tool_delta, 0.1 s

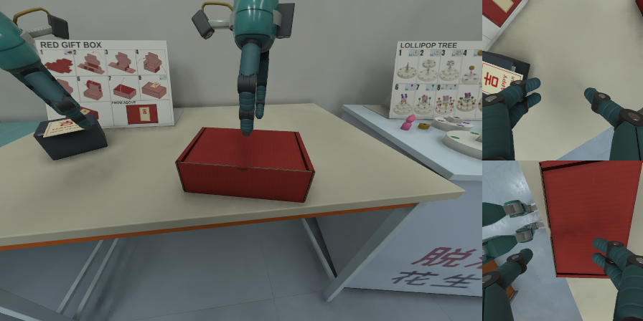R 16 89 254, -2 99 -13, 16 13 98, 82, tips 0 -50 146, 12 49 146, -12 49 147. L -321 102 304, -1 94 34, 78 21 -58, 59, tips 0 39 145, 12 -38 147, -12 -38 147. Base. Head 0 35. Camera 242, 0 57 82, 100 0 0

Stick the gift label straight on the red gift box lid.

R500500501500500500501t500500500i500499500m500499499 L489475500519494512501t500500500i500499500m500500500 B500500500
